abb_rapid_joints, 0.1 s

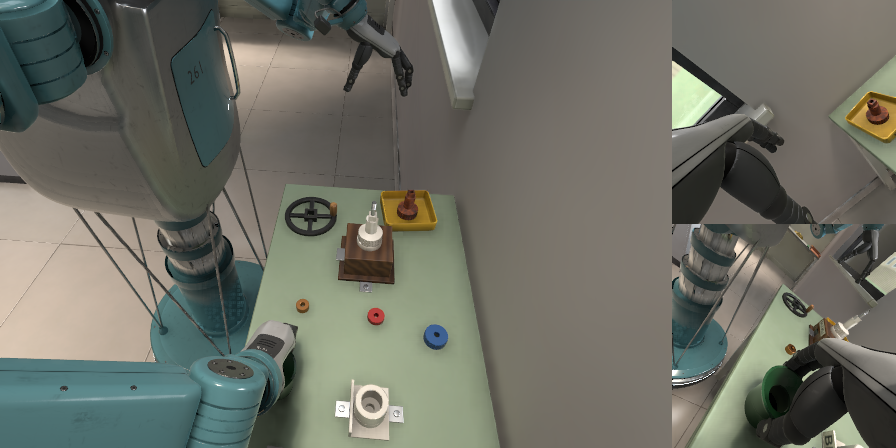R joints 90 91 -124 108 126 -41 -91, 293 -385 837, 0 0 -100, 22 98 0, 51, tips 15 14 125, 24 80 126, 7 79 126. L joints 43 36 -42 136 27 -108 57, 422 164 985, 0 0 -100, -100 0 0, 96, tips 15 12 123, 21 -106 124, 4 -106 125. Torso joints 328. Base. Camera 386 -591 1387, -3 67 -74, 100 8 2
T_ROB_R: MoveAbsJ [90.3,91.3,-124.0,107.6,125.7,-41.1,-91.5], vmax, fine, tool0;
T_ROB_R: g_MoveTo 50.7;
T_ROB_R: Set_thumb [15.1,13.6,124.7];
T_ROB_R: Set_index [23.9,80.0,125.7];
T_ROB_R: Set_middle [6.8,78.7,125.5];
T_ROB_L: MoveAbsJ [42.8,35.6,-41.9,136.4,26.8,-108.5,57.1], vmax, fine, tool0;
T_ROB_L: g_MoveTo 96.0;
T_ROB_L: Set_thumb [15.2,12.0,123.1];
T_ROB_L: Set_index [21.2,-105.7,124.2];
T_ROB_L: Set_middle [4.1,-106.2,125.3];
Set_torso [327.5];
Set_base [0.0,0.0,0.0];

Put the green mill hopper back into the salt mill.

T_ROB_R: MoveAbsJ [90.3,91.5,-123.9,107.8,125.4,-41.3,-91.2], vmax, fine, tool0;
T_ROB_R: g_MoveTo 33.9;
T_ROB_R: Set_thumb [16.1,25.6,122.7];
T_ROB_R: Set_index [22.9,72.9,124.7];
T_ROB_R: Set_middle [5.8,70.7,123.5];
